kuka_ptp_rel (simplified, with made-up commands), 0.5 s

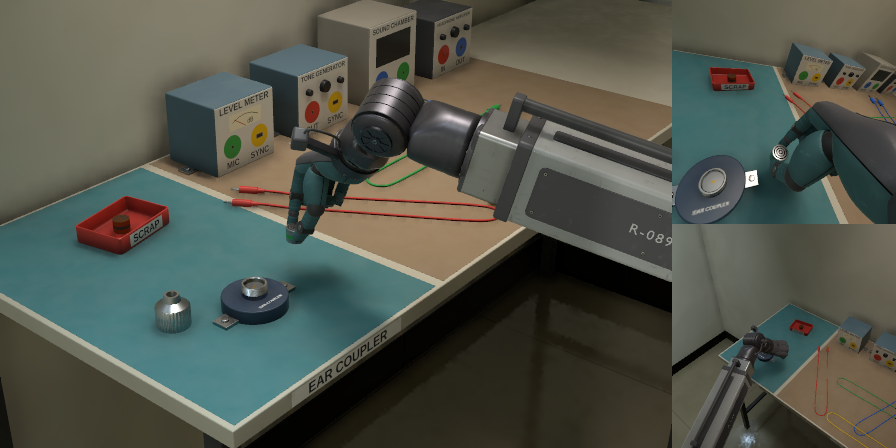R joints -1 103 27 -22 -68 63, 674 -38 74, 28 19 -94, 58 -81 1, 3, tips 15 31 121, 16 65 122, 7 33 70, -8 29 65, -17 31 57. Torso joints 441. Base. Camera 214 1041 695, 31 -83 -47, -94 -35 0

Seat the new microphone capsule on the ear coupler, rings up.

PTP_REL {A1 -6.47, A2 -1.82, A3 16.6, A4 -0.70, A5 1.24, A6 1.69}
GRIP(0.0)
